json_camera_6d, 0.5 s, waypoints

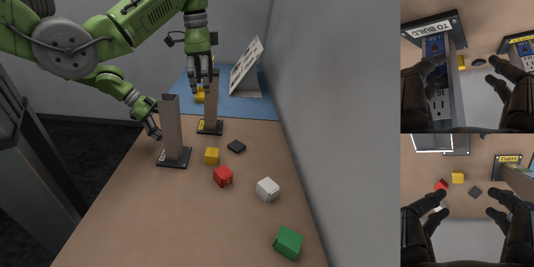R 7 -149 562, 11 81 57, 14 -58 80, 64, tips 18 -40 146, 18 40 146, -18 40 146, -18 -40 146. L -110 -18 691, 72 61 32, 31 -70 64, 64, tips 18 40 147, 18 -40 147, -18 -39 146, -18 40 147. Base. Camera 492, -1 -80 -60
{"right": {"position": [0.007, -0.149, 0.562], "rotation": [-0.984, 0.010, 0.180, 0.140, -0.584, 0.799], "gripper": 0.064, "thumb": [0.018, -0.040, 0.146], "index": [0.018, 0.040, 0.146], "middle": [-0.018, 0.040, 0.146], "ring": [-0.018, -0.040, 0.146]}, "left": {"position": [-0.110, -0.018, 0.691], "rotation": [-0.617, 0.366, 0.696, 0.312, -0.698, 0.644], "gripper": 0.064, "thumb": [0.018, 0.040, 0.147], "index": [0.018, -0.040, 0.147], "middle": [-0.018, -0.039, 0.146], "ring": [-0.018, 0.040, 0.147]}, "base": [0.000, 0.000, 0.000]}

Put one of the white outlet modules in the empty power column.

{"right": {"position": [0.102, -0.062, 0.520], "rotation": [-0.982, 0.020, 0.186, 0.138, -0.597, 0.791], "gripper": 0.064, "thumb": [0.018, -0.040, 0.146], "index": [0.018, 0.041, 0.146], "middle": [-0.018, 0.040, 0.146], "ring": [-0.018, -0.040, 0.146]}, "left": {"position": [-0.131, 0.001, 0.707], "rotation": [-0.626, 0.362, 0.691, 0.313, -0.694, 0.648], "gripper": 0.065, "thumb": [0.018, 0.042, 0.147], "index": [0.018, -0.040, 0.147], "middle": [-0.018, -0.040, 0.146], "ring": [-0.018, 0.040, 0.147]}, "base": [0.000, 0.000, 0.000]}
